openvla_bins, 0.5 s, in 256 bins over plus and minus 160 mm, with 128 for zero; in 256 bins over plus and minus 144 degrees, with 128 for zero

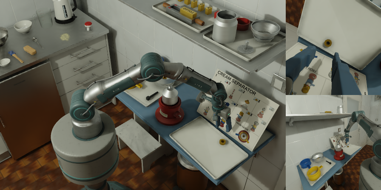R 419 166 1782, 17 72 67, -74 -36 57, 50. Base. Camera 1449, -4 -74 -67

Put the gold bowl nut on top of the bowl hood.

139 169 152 128 125 133 142 128 128 128
